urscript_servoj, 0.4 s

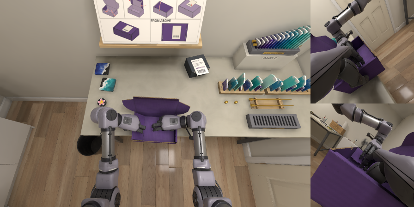R joints 1 -5 92 63 -93 -88, 371 -22 874, -1 52 -85, -3 85 52, 38, tips 16 24 119, 23 76 126, 5 76 125, -11 40 66, -27 38 59. L joints 1 -7 107 39 -108 -84, 362 106 894, -1 -13 -99, 11 99 -13, 36, tips 15 -26 124, 23 -77 125, 5 -76 125, -11 -41 63, -27 -38 57. Torso joints 574. Base. Head 0 69. Camera 217 0 1662, 36 0 -93, 0 -100 0
servoj([0.0174, -0.0930, 1.6132, 1.1075, -1.6250, -1.5343]) # right
rq_move(155) # right
set_thumb([0.016, 0.024, 0.119]) # right
set_index([0.023, 0.076, 0.126]) # right
set_middle([0.005, 0.076, 0.125]) # right
set_ring([-0.011, 0.040, 0.066]) # right
set_little([-0.027, 0.038, 0.059]) # right
servoj([0.0088, -0.1213, 1.8633, 0.6858, -1.8835, -1.4607]) # left
rq_move(160) # left
set_thumb([0.015, -0.026, 0.124]) # left
set_index([0.023, -0.077, 0.125]) # left
set_middle([0.005, -0.076, 0.125]) # left
set_ring([-0.011, -0.041, 0.063]) # left
set_little([-0.027, -0.038, 0.057]) # left
set_torso([0.574])
set_base([0.000, 0.000, 0.0000])
set_head([-0.0006, 1.2007])

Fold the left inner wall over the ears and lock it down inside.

servoj([0.0093, -0.0912, 1.5978, 1.1123, -1.6186, -1.5472]) # right
rq_move(104) # right
set_thumb([0.018, 0.005, 0.123]) # right
set_index([0.023, 0.077, 0.126]) # right
set_middle([0.005, 0.077, 0.126]) # right
servoj([0.0051, -0.1182, 1.8694, 0.6753, -1.8877, -1.4625]) # left
rq_move(208) # left
set_thumb([0.015, -0.029, 0.123]) # left
set_index([0.023, -0.071, 0.125]) # left
set_middle([0.005, -0.073, 0.124]) # left
set_base([0.000, 0.000, 0.0001])
